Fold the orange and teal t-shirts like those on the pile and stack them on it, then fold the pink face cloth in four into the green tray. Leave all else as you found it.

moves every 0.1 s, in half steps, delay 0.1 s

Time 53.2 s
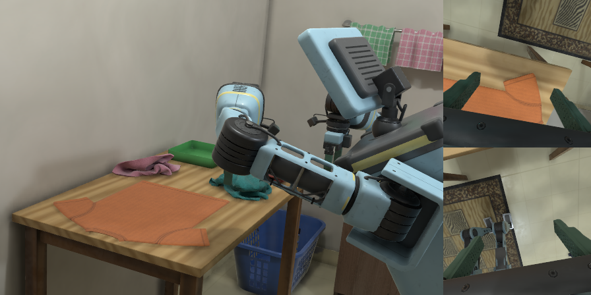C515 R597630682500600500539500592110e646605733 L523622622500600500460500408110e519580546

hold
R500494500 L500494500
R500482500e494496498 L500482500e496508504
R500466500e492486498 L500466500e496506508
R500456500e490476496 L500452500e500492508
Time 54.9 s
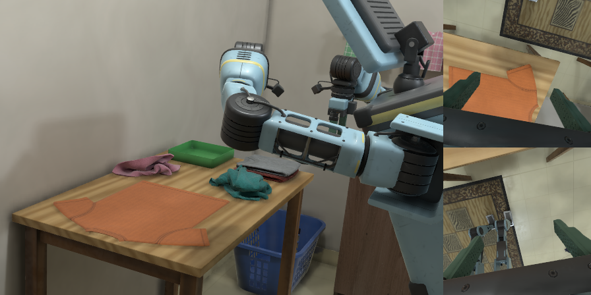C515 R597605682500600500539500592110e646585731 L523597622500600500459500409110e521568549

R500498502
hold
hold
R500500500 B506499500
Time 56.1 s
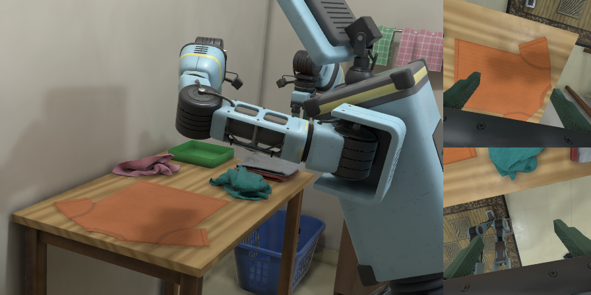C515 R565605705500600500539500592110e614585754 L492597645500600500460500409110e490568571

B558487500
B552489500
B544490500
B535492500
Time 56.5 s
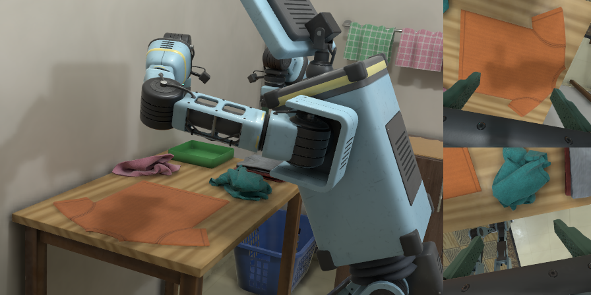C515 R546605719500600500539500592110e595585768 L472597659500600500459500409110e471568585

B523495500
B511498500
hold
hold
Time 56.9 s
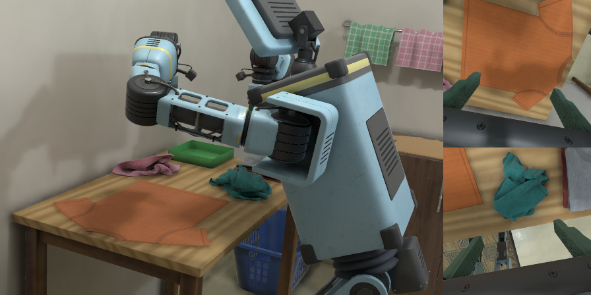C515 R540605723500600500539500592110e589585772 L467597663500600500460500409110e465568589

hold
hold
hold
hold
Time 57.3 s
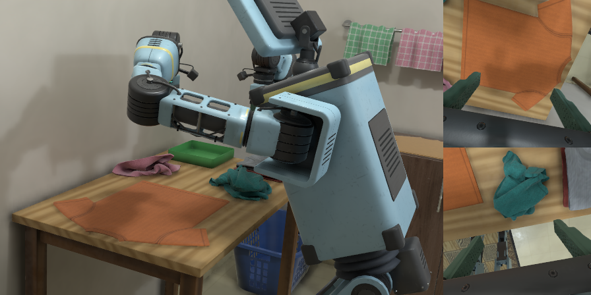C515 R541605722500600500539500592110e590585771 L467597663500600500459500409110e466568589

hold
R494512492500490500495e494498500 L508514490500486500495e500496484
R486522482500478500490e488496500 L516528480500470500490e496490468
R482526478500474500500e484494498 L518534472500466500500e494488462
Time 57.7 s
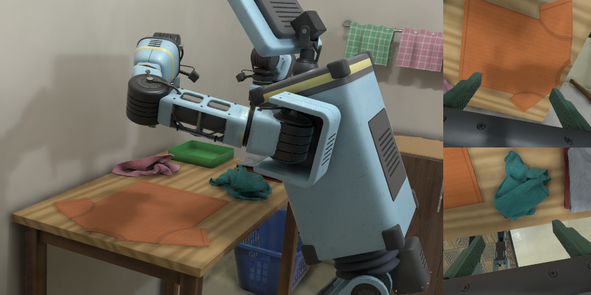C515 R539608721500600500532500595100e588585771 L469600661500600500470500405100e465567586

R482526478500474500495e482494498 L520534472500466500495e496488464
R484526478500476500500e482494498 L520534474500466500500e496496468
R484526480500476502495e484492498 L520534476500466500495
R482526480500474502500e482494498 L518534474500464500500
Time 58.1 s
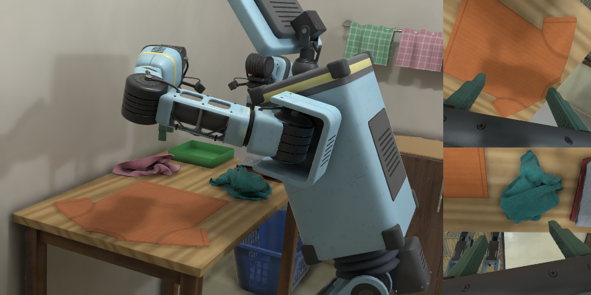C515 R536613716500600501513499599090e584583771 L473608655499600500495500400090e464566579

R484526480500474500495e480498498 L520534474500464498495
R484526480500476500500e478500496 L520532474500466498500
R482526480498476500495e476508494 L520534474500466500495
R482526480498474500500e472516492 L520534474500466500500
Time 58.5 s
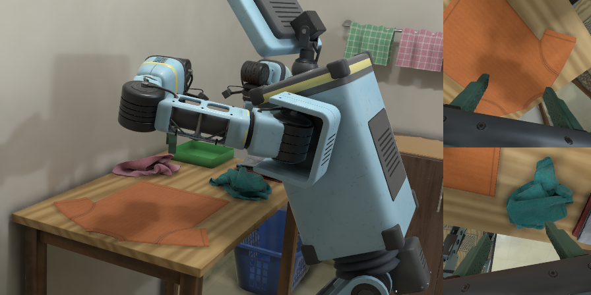C515 R532619712500600500495500600080e579584770 L478615649500600500521500402080e464569573

R484526478500474500495 L518534476500466500495
R484526478500476500500 L518534474500466500500
R482526480500476502495 L518534474500464500495
R484526480500476500500 L520534474500464500500
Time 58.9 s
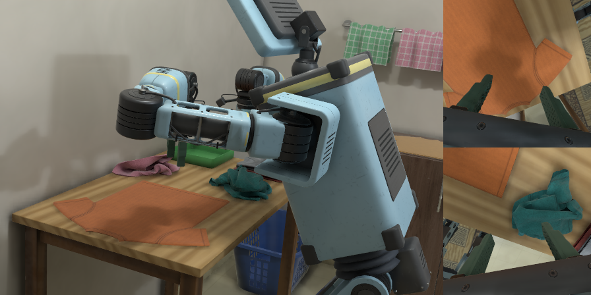C515 R528625707500600500476500597070e573588768 L482623643500600500546500411070e463573568

R484526480500476500495 L520532474500466500495
R484526480500474500500 L520534474500466500500
R484526480500474500495 L518534476500466500495e502508480
R484526480500476502500 L518534476500466500500
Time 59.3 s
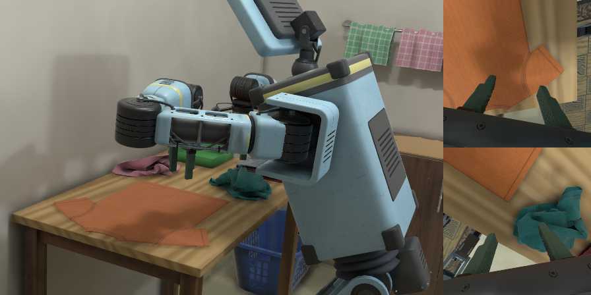C515 R525631703501600500457500590060e568591766 L486630638500600500568500426060e464576564

R484528480500476502496 L520532474500466500496
R488532484500474500500 L522536472500466498500
R490532490500474500495 L524536474500464500495
R494536492500474500500 L524536474500464500500
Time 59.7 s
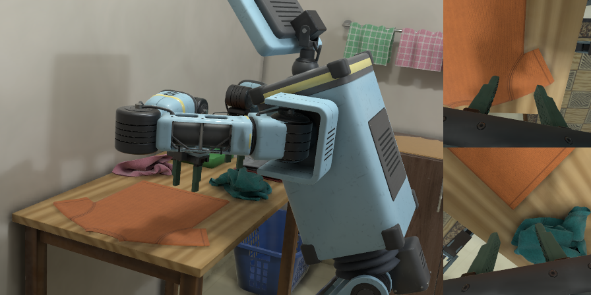C515 R522637699500600500441500581051e564595764 L491638632500600500585500447051e464580559

R494536492500474500496 L526536474500466500496
R492536492500474500500 L524536474500466500500
R494536492500474500496 L524536474500464500496
R494534492500474502500 L524536474500464500500
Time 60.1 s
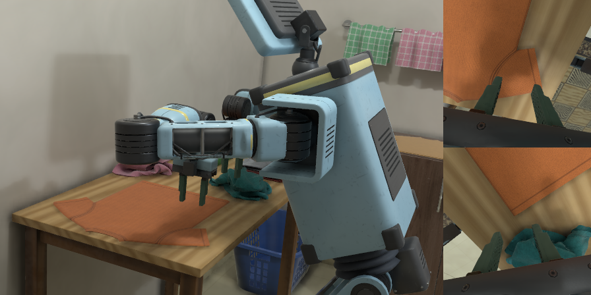C515 R520645697500600500426500567043e563599762 L496646626500600500596500471043e465585555

R494536492500474502495 L526536474500466500495e504522482
R492536492500474500500 L526536472500466500500e506522484
R492536492500474500496 L524536474500464500496e506524482
R494536492500474500500 L524536474500464500500
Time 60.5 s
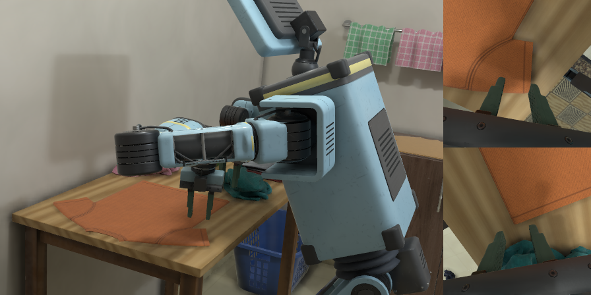C515 R519653696500600500414500551034e562603761 L502653620500600500600500497034e467591552

R496534492500476500500 L522532474500468500500
R496520494500486500500 L514520484500480500500
hold
L502500500
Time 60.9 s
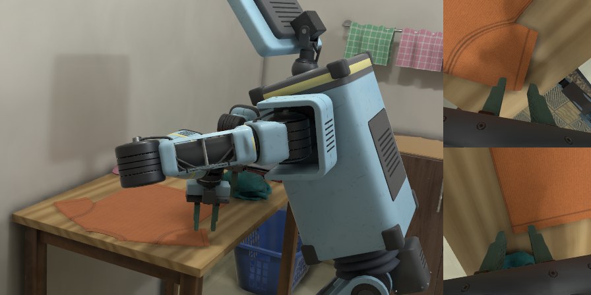C515 R518658694500600500409500541034e561605759 L505658617500600500599500513034e468595549

L500500500500500500500
R500502502 L500502500
R500512500 L500514500
R500524500 L500526500
R498530500 L500532500
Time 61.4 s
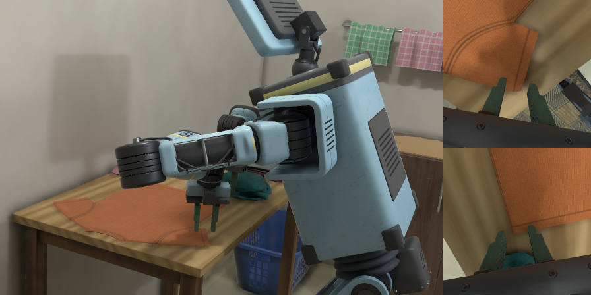C515 R518660694500600500409500542034e562606759 L505660617500600500599500513034e468596549

R498530502 L500528500
R500518500 L500518500
R500506500
R500500500
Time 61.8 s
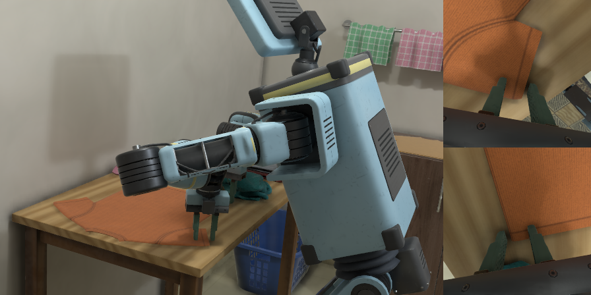C515 R518665695500600500409500542034e562608759 L505665617500600500599500513034e469599549

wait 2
R500502500 L500502500
R500504500 L500504500
R500504500 L500504500
hold
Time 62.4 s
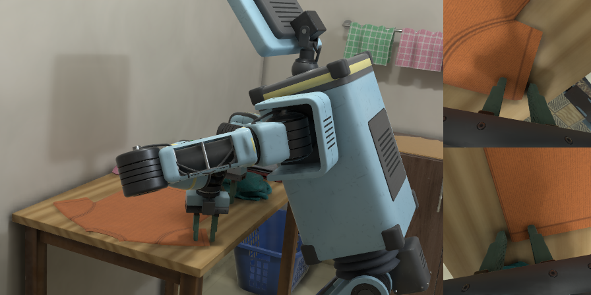C515 R518665695500600500409500542034e562609759 L505665617500600500599500513034e469599549

hold
R500504500 L500504500
R500506500 L500506500
hold
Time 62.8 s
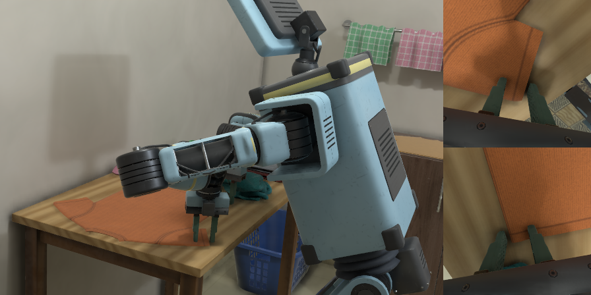C515 R518665695500600500409500542034e562609759 L505666617500600500599500513034e469600549

hold
L498502500
L500506500
hold
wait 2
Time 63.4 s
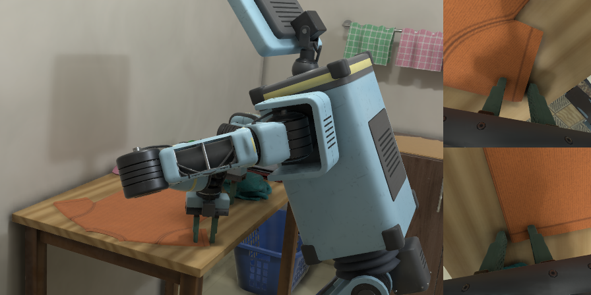C515 R518665695500600500409500542034e562609759 L505666617500600500599500513034e469600549

R498506500500500500496 L498504500500500500495
R496504502500500500491 L494504500500500500491
R496504502 L494504498500500498493
R498504502500500498492 L494504498500500498492
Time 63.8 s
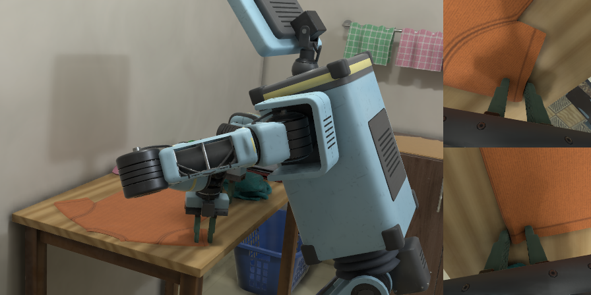C515 R517665695499600500409499542025e562609759 L504666617500600500599500513023e469600549

R496504502 L494504498
R496504502500500498497 L496504500500500500497
R496504504 L494504500
R496504504498500500496 L494504500500500500496
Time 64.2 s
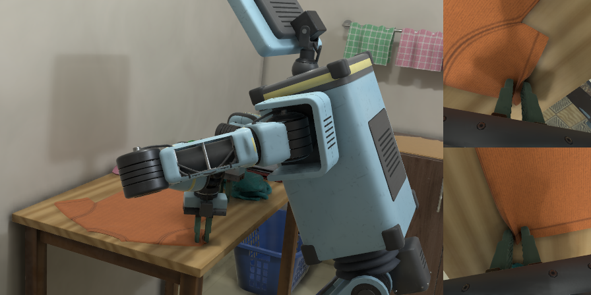C515 R516665695500600500409500542014e562609758 L503666617499600500599501513014e469599548

R494504504 L492504500
R494504504500500500497 L494504500500500498497
R494504504 L494504498
R496504502500500500503 L494504498
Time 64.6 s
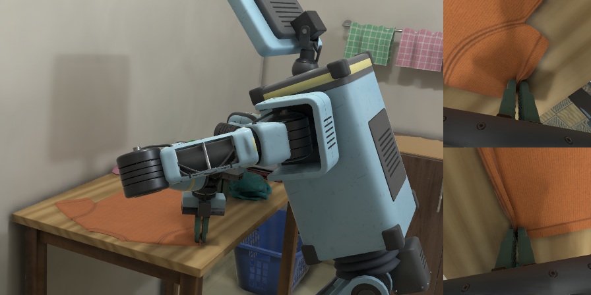C515 R515665696500600500409500542005e562608759 L502666616500600500599500512006e470599547

R496504502
hold
hold
R500504502500500498495
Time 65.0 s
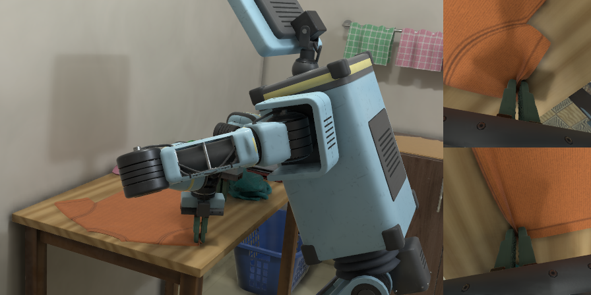C515 R515665696499600500409500542006e562608759 L502666616500600500599500512006e470599547

hold
R500504500
hold
hold
R500504500500500500500
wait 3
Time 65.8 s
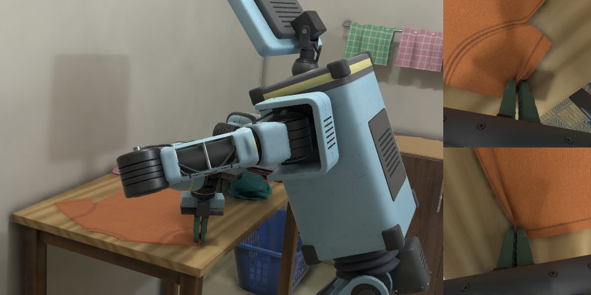C515 R515665696500600500409500542002e562608759 L502666616500600500599500512006e470599547

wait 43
R500496502498500494500 L496480500498508498500e494480504
R498488504496500490500e492486502 L492456502496516494500e492464502
R496484506496500490500 L486444506498518492495e492456498
R494482504496500490500 L480446508498518492500e494460498
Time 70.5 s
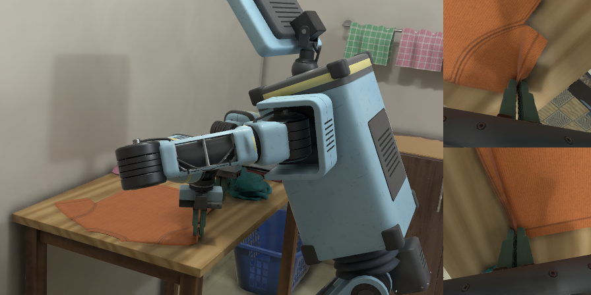C515 R514663697505600498409505542002e560606759 L500659617503600499600497503005e468592547

R492482504496500490500 L474448508498520494500
R488482508494500490500 L468450512498520494500
R488484508494500488500 L462454516498520492500
R486484510496500488500 L458456518498520492500
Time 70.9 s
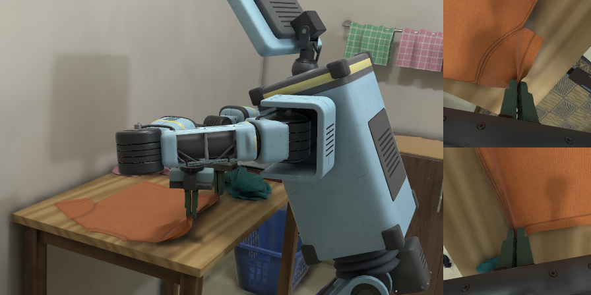C515 R512659698513599494410514541002e558604758 L493648619508600496599491489004e467585547

R484486510496500490500 L454460520498520492500
R482486510496500490500 L448466520500520492500
R480488510496500490500 L444472522500518492500
R478490510496500488500 L442476524500518492500
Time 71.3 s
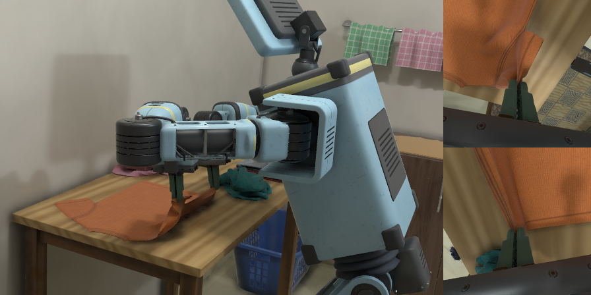C515 R508656700521597491411523540002e555603757 L482640624514599494596485475004e466582550

R478494512496500488500 L442482526500520492500
R480494512494500490500 L440490526500520494500
R480496512494500490500 L440496528500520494500e492494536
R478498510496500490500 L440500528500520492500
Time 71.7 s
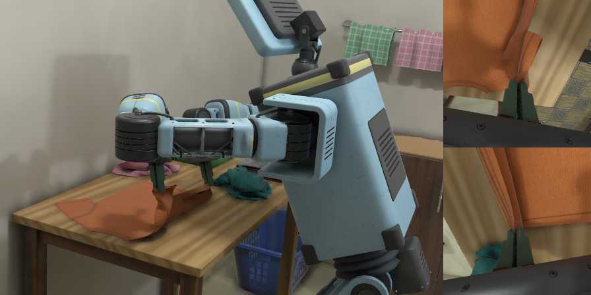C515 R504655703529595487414532539002e552602755 L469637630518598492590480461004e465581557

R478500510496500490500 L440508526502518492500
R478502510496500490500 L442514524502518492500
R480504508496500490500 L446520524502520492500
R482506508496500490500 L448526526502520492500
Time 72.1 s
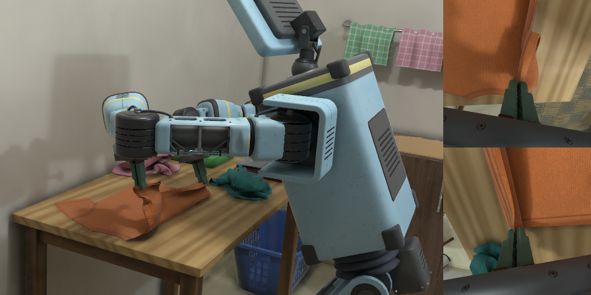C515 R499655704536592484416539538002e547603752 L456640636524597490582474449004e463583566

R482508508496500490500 L452532524502518492500
R484510508496500490500 L456536520502518492500
R486512504496500490500 L462540516502520492500
R490514504496500488500 L468544516502520492500
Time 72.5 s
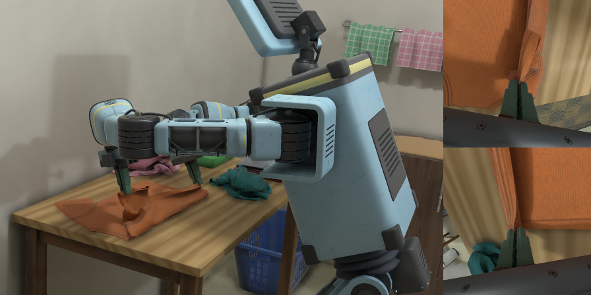C515 R495657706543588481420547537002e543604748 L447647640529595488572470437004e464587577

R492516502496500488500e480498482 L474550514504518492500
R492518502494500490500e482494484 L480552512504518492500
R494516500494500490500e482496484 L488554506504518492500
R496516500496500490500e484500484 L492550504504518492500
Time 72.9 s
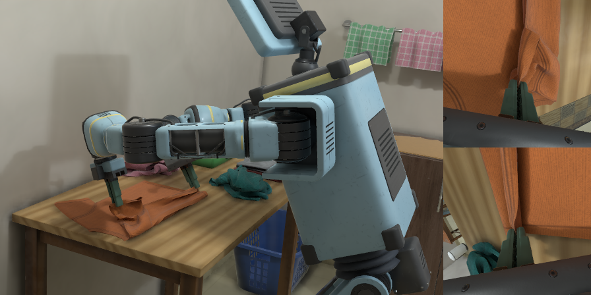C515 R493660706550583478424555535002e539603744 L442658643533593486561468427004e465593586

R498512500e490502490 L496534502
hold
hold
hold
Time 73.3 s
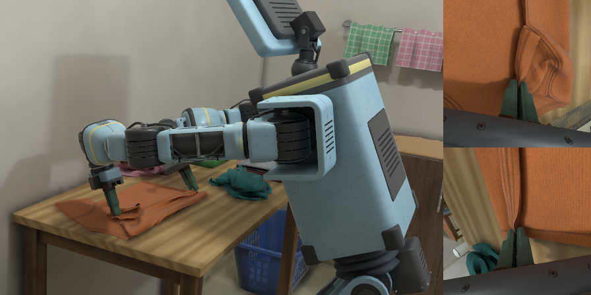C515 R493661706552582477425557534002e538603742 L442662643534593485557467425004e466596589

R506496498502500506500 L510484494500496504500
R510492496504500510500 L520470488500490510500
R512490496506500512500 L524462484502486512500
R512492496506500514500 L526462484502486512500
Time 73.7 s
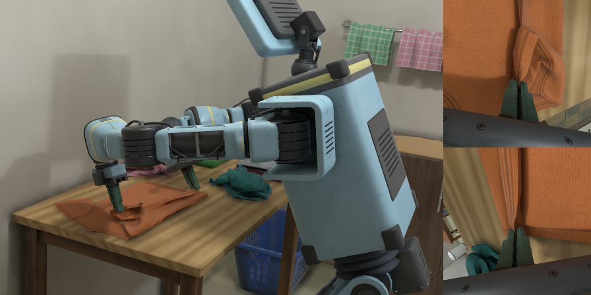C515 R495660705547586480422551536002e541603746 L445657641529595488563471428004e464593580

R512490496506500514500 L526464484500486512500
R512490496506500514500 L526464486500486512500
R512490496506500514500 L524464484500484512500e498472458
R512492496506500514500 L526466484500484512500
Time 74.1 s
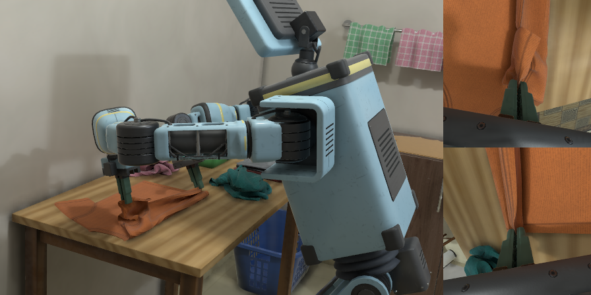C515 R498658705537591484417541538002e545601751 L451649638521597491573478436004e463587569

R514494494506500514500 L536472480502482514500
R518496492506500514500 L544480476504480516500
R522496490506500516500 L550484476506478518500
R522498490508500518500 L552484476506476516500
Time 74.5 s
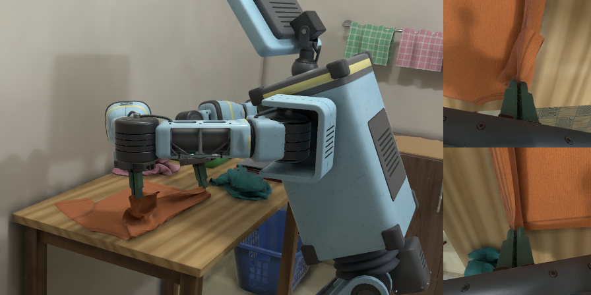C515 R502657703526596488413529540002e550600755 L460645633510599496584489447004e464584558

R522498492508500516500 L550484476506476516500
R520498492506500516500 L548486474504478516500
R516500492506500514500 L544498478504480512500
R514502494504500512500e514494510 L540508482504480508500
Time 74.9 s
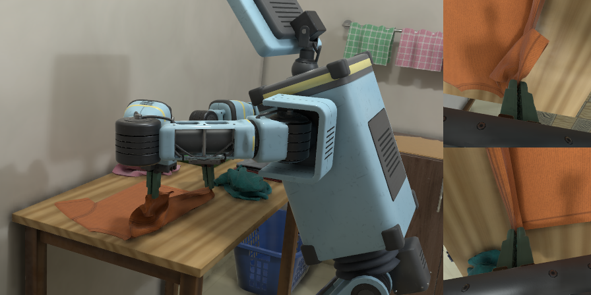C515 R506657701515599493410516541002e555599758 L471642627499600501592501461004e466583550

R512506494504500510500 L536514484502482506500
R512506494506500510500 L536514484502482504500e504502486
R514506494506500510500 L536514482502482504500e504500486
R514504494504500512500 L536514482502482504500
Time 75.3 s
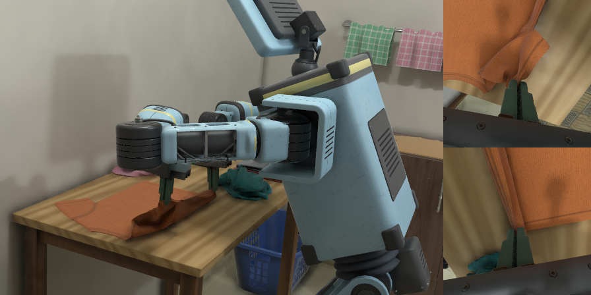C515 R509658700507600497409507542002e557599759 L479645624495600502597505475004e467584546

R514506494504500512500 L536514484504484504500
R512506494504500510500 L534514484504484504500
L520508490
L506502498500496502500
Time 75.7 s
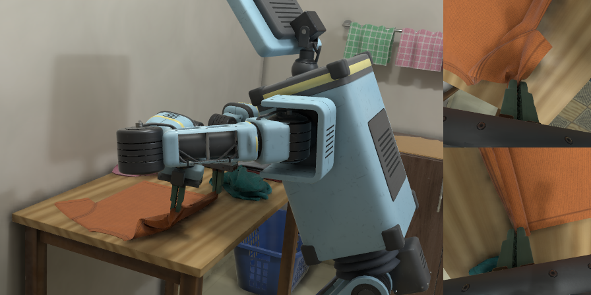C515 R511659699500600500409500542002e559600760 L485648620492600504599508485004e468586544

R500500500
L500500500
hold
hold
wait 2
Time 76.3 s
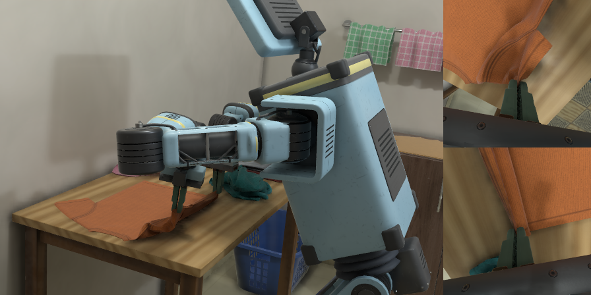C515 R511659699500600499409500542002e559600760 L485648620492600504599509485004e468586544

hold
R492500506500500496500 L482500508498506494500
R482498510498500492500 L464500514496512490500
R478496512496500488500 L456498518494516488500
R478496510494500488500 L456498516494516490500
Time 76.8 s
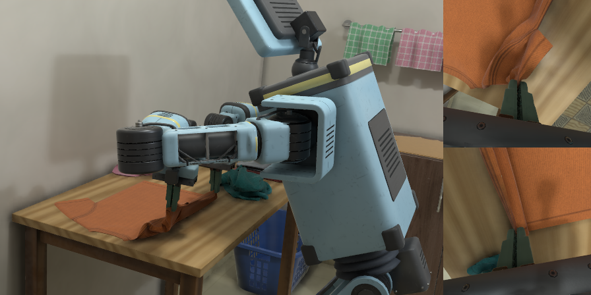C515 R508659701506600498409506541002e557600759 L479648623498600501597502478004e468585546

R480494510494500490500 L458498516496516490500
R480494510496500490500 L458498516496516490500
R480498510496500488500 L454502518496518490500
R482502510494500486500 L452508522498520490500
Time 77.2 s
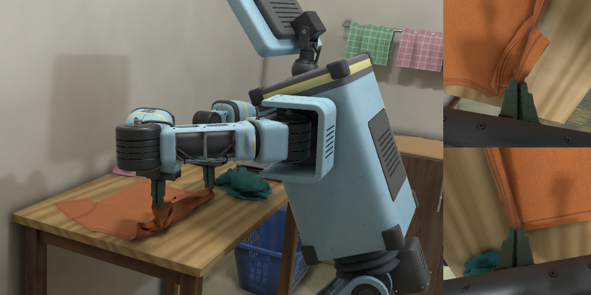C515 R504658702514599494410516541002e554599758 L470647627506600498594494466004e466585551

R482504508494500486500 L452510522498522488500e492500534
R482504508494500486500 L454510522498524488500
R482502508494500486500 L452508522498524490500
R482502508494500486500 L452510522498522490500
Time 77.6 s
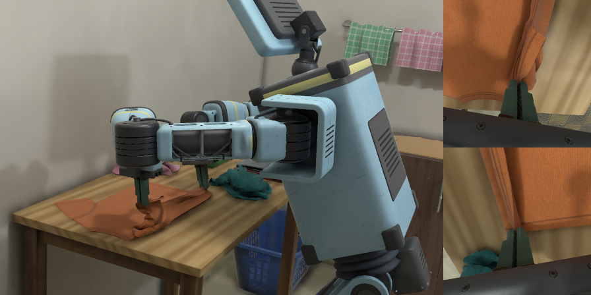C515 R500658704525596489412527540002e550600755 L459649632514599494586485450004e464586559

R484502508494500488500 L456514520500520492500
R486504506494500490500 L462518518500520494500
R488506504496500488500 L464518518500520494500
R486506506496500488500 L464518520502518494500
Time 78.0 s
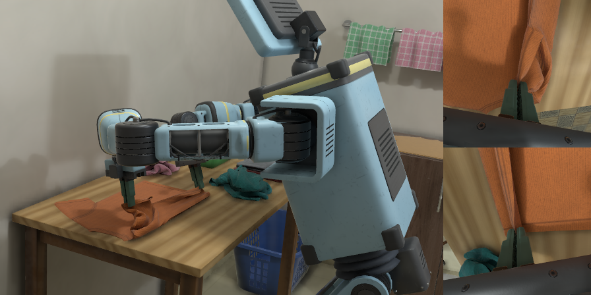C515 R496659706534593485415537539002e546601751 L450653636519598492576480438004e464588568

R486506506496500488500 L462518518502518492500
R486504506496500490500 L464518518500518494500
R490504504496500490500 L470518516500514496500
R492506504496500490500 L476518512502510496500
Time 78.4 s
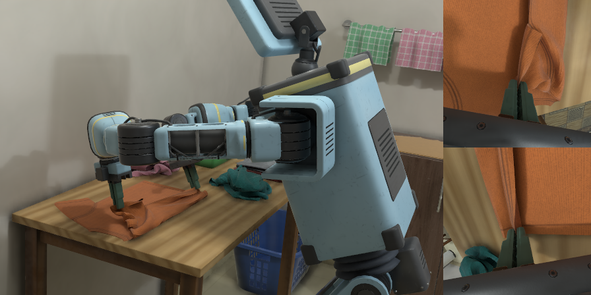C515 R493660707541589482419545537002e542602748 L442657640522597490567477429004e464591577

R492506504496500490500 L478518510502508496500
R492506502496500490500 L480518512502510496500
R492506502496500490500 L480516512500510496500
R492506504496500490500 L482516510500508498500
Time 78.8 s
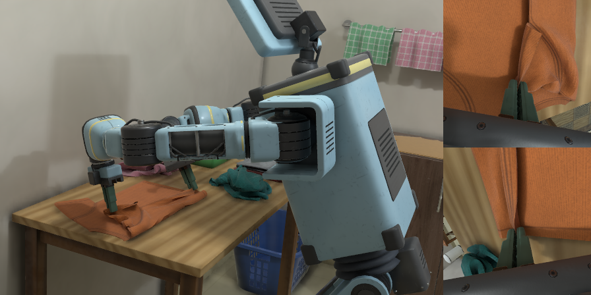C515 R492661707548585479422552536002e538603744 L438660643525596489561476425004e465593584

L488510506
L496504502500502500500
hold
hold
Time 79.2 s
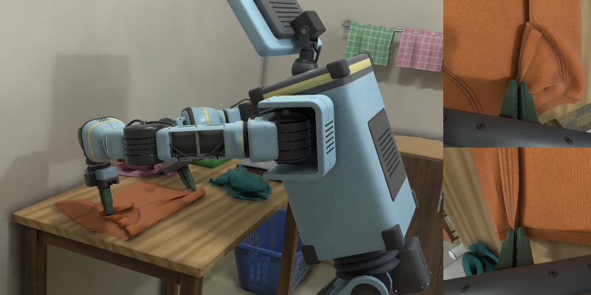C515 R491662707550584478424554535002e537603742 L436662643525596489559476423004e465594587

hold
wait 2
R498498502500500500510 L498498500500500500510
R496498502500500500512 L496498500500500500511
R494498502 L496498502
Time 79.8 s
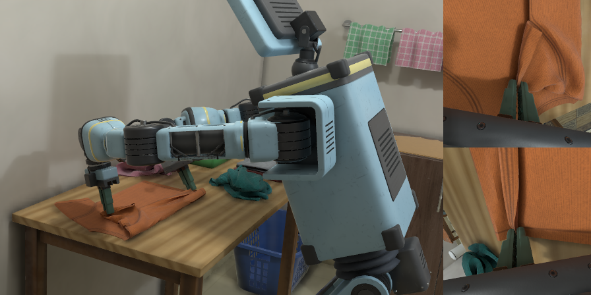C515 R491661708550584478424554535011e537603742 L436662643525596489559476423014e465594587

R494496502500500500508 L496498502500500500508
R496496502e494490498 L496498502
R494496502500500500506 L496496504500500500506
R486486506502500504500 L492486506502498506500
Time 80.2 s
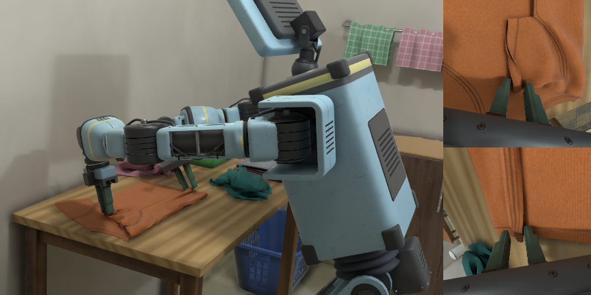C515 R490661708550584478424554535028e536602741 L435661644525596489559476423028e466593588

R480476510504500508506 L486476508504494512506
R476470510504500510500 L482468508504490514500
R476472510504500512500 L484468510504490512500
R474472512508500520500 L488468510504492512500
